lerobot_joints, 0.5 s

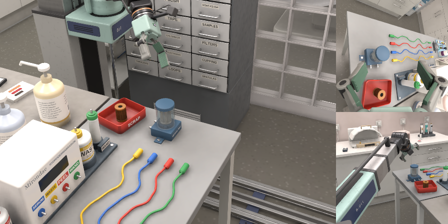R joints 45 105 93 93 0 -53 128, 618 -570 200, 56 -56 -61, -9 -78 62, 96. Torso joints 546. Camera 1161 -1504 812, -39 71 -59, 89 46 -4
{"j1.pos": 45.1, "j2.pos": 104.7, "j3.pos": 93.4, "j4.pos": 93.4, "j5.pos": 0.1, "j6.pos": -52.6, "j7.pos": 127.8, "grip.pos": 100, "t1.pos": 545.9}

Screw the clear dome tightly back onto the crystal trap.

{"done": true}
